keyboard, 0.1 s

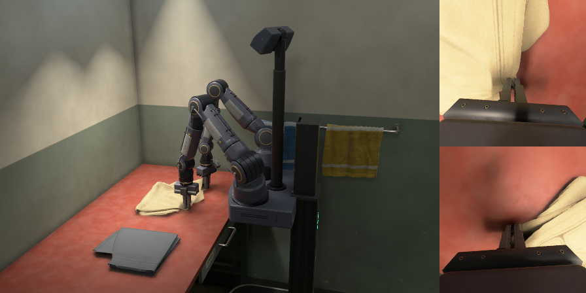R -85 933 2126, -1 100 0, -66 -1 -75, 6. L -173 933 1887, 0 100 0, 96 0 -28, 6. Base. Camera 1768, -1 32 95, 100 2 0

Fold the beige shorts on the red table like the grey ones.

R> s1 x5 L> a1 w1 x5
